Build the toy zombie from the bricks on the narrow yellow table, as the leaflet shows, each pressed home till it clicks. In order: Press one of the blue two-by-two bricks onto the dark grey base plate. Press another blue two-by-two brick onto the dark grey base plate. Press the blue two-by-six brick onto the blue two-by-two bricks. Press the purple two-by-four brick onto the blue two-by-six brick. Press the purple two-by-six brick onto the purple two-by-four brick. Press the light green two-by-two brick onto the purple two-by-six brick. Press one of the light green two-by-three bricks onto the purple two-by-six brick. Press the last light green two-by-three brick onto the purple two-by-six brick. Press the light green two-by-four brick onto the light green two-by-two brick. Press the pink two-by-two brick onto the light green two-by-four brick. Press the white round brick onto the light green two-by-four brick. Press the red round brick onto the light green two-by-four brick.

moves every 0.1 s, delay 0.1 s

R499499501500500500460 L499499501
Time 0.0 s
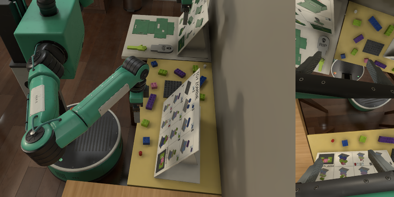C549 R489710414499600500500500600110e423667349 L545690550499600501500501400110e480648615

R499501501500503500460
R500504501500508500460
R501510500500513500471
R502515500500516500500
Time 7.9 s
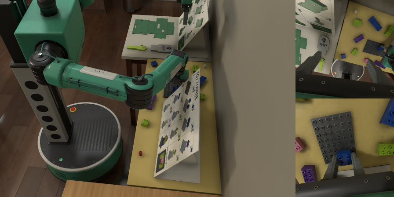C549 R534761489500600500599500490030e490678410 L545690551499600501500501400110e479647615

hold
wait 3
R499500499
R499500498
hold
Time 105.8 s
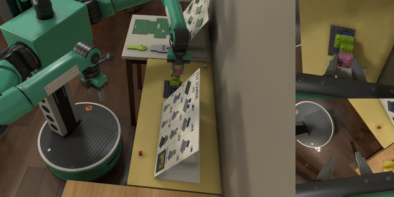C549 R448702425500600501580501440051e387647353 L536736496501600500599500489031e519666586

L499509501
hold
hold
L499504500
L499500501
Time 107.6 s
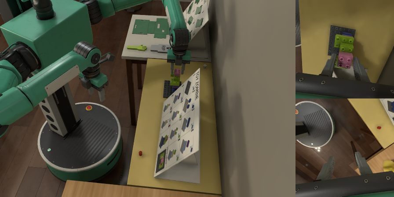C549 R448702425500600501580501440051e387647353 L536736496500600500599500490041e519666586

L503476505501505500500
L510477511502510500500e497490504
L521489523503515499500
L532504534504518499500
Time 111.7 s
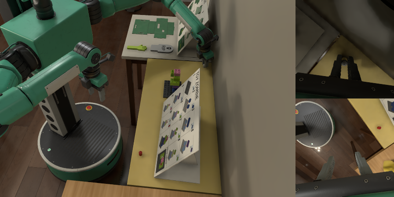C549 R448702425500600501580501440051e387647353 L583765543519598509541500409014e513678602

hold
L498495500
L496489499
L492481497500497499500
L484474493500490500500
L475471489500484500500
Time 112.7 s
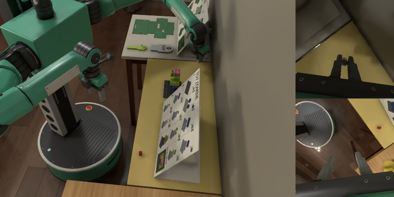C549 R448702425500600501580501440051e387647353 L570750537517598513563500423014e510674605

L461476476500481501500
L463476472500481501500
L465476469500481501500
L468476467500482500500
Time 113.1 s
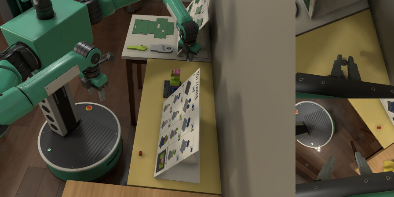C549 R448702425500600501580501440051e387647353 L554740527512598517582500443014e512669602

L470477466500482500500
L472478466500481501500e512486470
L474480468500481501500
L479484473500483500500
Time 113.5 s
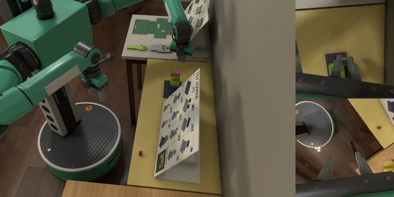C549 R448702425500600501580501440051e387647353 L542731514507598520594500467014e516664592

L484491481500485500500
L490497489500489500500
L495501495
L498502499499499500500
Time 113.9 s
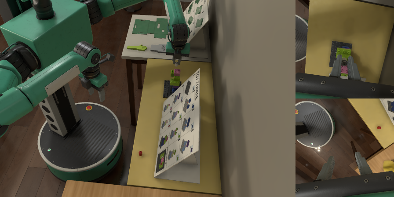C549 R448702425500600501580501440051e387647353 L535727505503598521599500488014e519662584

L499502500
hold
hold
hold
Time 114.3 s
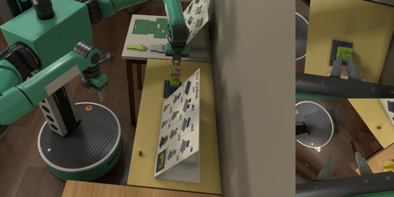C549 R448702425500600501580501440051e387647353 L535728504503598520599500489014e519662584

hold
hold
L499500501
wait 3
L500502501
L500505501501500500500
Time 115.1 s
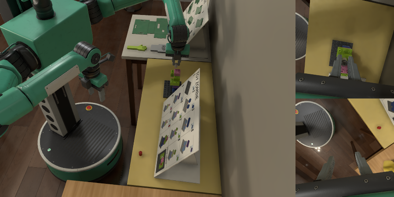C549 R448702425500600501580501440051e387647353 L535728504503598520599500489014e519662584

L500508501
L499508500
L499508500
L499507499
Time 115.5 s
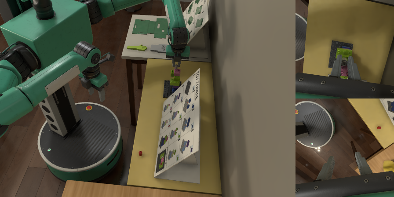C549 R448702425500600501580501440051e387647353 L535731505502598521599500489014e519664584

L499506499
L499504500
L499504500
L499506500
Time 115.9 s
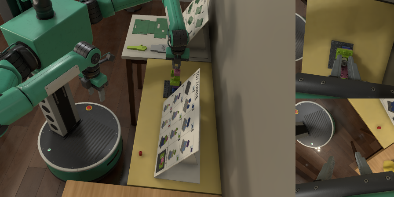C549 R448702425500600501580501440051e387647353 L535734504503598521599500489014e520665583

L499507500
L499508500
hold
hold
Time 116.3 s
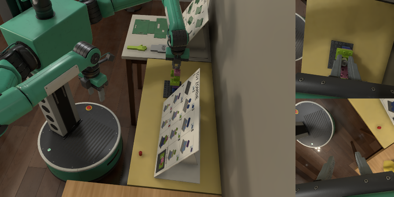C549 R448702425500600501580501440051e387647353 L535734504503598521599500489015e520665583

L498503501
L498501501
L499500501
hold
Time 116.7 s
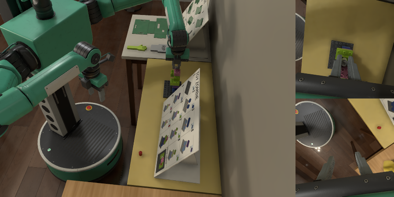C549 R448702425500600501580501440051e387647353 L535734504503598521599500489014e520665583

hold
L498497500
L498494500
hold
L498499500
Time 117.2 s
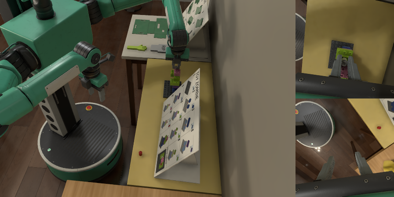C549 R448702425500600501580501440051e387647353 L535733504502598521599500489014e520665583

L499502500
L499502500
hold
hold
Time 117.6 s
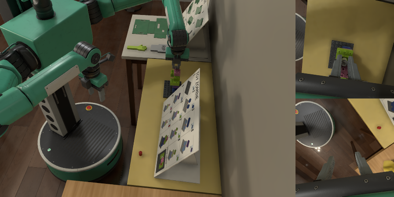C549 R448702425500600501580501440051e387647353 L535734504502598521599500489014e520665583

hold
L499500501
hold
L499502500
L499502500e501499496
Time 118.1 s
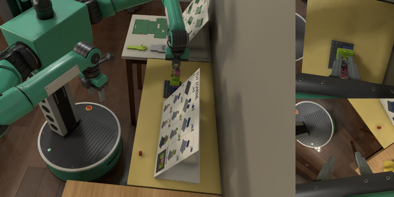C549 R448702425500600501580501440051e387647353 L535734504502598521599500489014e520665583

Le500497498
L500502500
hold
hold
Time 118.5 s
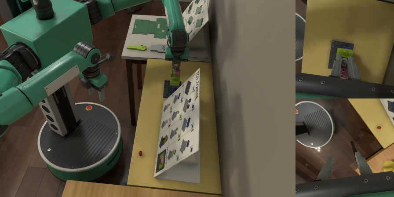C549 R448702425500600501580501440051e387647353 L535734504503598521599500489014e520664583

L500501500
hold
hold
hold
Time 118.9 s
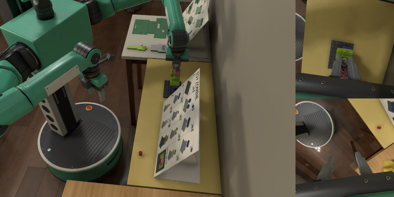C549 R448702425500600501580501440051e387647353 L535735504502598521599500489014e520664583

L499500500
L499501500
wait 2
L499503500
L499505500
L499505500
L499505500
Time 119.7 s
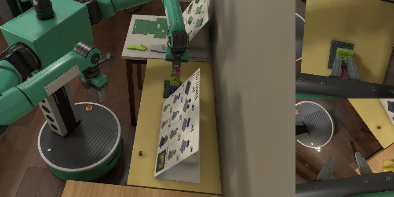C549 R448702425500600501580501440051e387647353 L535735504503598521599500489014e520664583

hold
L499504500
L499501500
L499499500
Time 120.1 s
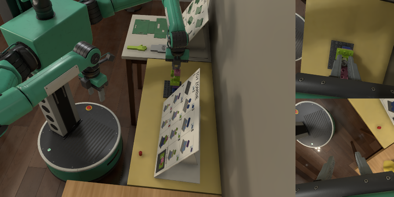C549 R448702425500600501580501440051e387647353 L535735504503598521599500489014e520664583

L499498500
hold
hold
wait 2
L499498500
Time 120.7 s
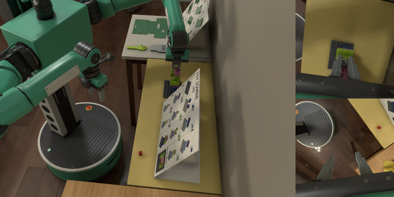C549 R448702425500600501580501440051e387647353 L535735504502598521599500489014e520664583

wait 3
R499492500 L499498500500500500521
R499484500 L499497500
R498476501 L499489501
R498474501 L498481499
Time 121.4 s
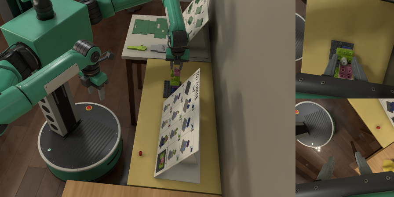C549 R448699425500600501580501440051e387646354 L535735504502598521599500489035e520664583

R499477501 L495480490499500500500
R499484501 L490485479498500500500
R499492500 L485495465498500500500
L481503454498500500500e510498458
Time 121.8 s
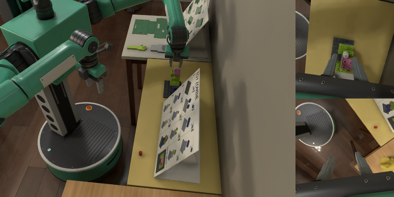C549 R448690425500600501580500440051e386642355 L533728500502598520599500489035e520662580

L478510449498500501500e509499453
L478512449497500501500
L478514450497500500500
L479514451497500500500
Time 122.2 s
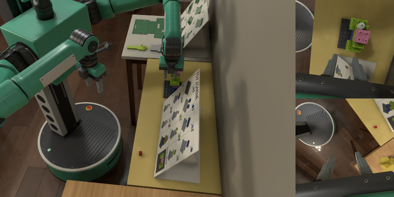C549 R448689425500600501580501440051e386642355 L525731480501598517599500489035e524661562

L479515450497500500500
L479515450496500500500
L478515450496500500500
L479515451497500500500e494511453
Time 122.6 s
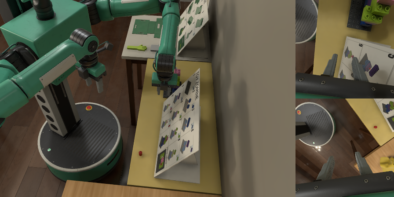C549 R448689425500600501580501440051e386642355 L517738458501599513599500489035e524665542

L479515451497500500500e491511451
L479515451497500500500e488511451
L479515451497500500500
L479515451496500500500
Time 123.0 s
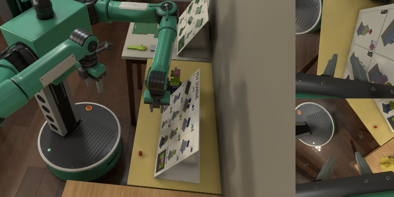C549 R448689425500600501580501440051e386642355 L508744437501599510599500489035e521670522

L479515451496500500500
L479515451497500500500
L480514451497500500500
L480514452496500500500
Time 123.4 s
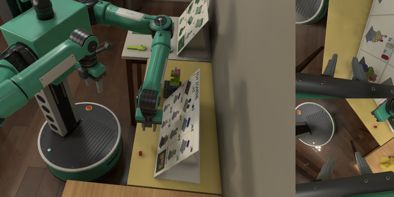C549 R448689425500600501580501440051e386642355 L500751416500600506599500490035e513676503

L482513457496500500500
L486510464497500500500
L491507475497500500500
L494504485
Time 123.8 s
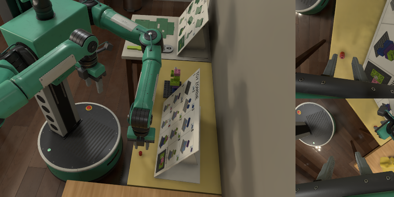C549 R448689425500600501580501440051e386642355 L492757397500600503599500490035e502682487

hold
L499499499
L501499501
hold
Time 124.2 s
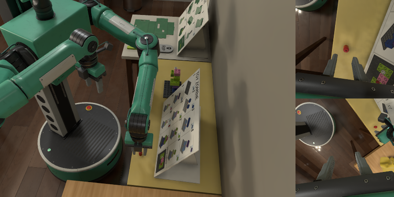C549 R448689425500600501580501440051e386642355 L490758393500600501599500490035e499684484

hold
hold
L500499502
L500499503
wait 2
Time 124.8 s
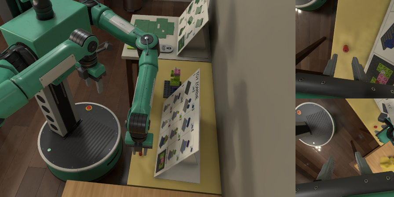C549 R448689425500600501580501440051e386642355 L491758393500600501599500490035e499684484

hold
L500502506
L501505511499500500500
L501510509
L500514504
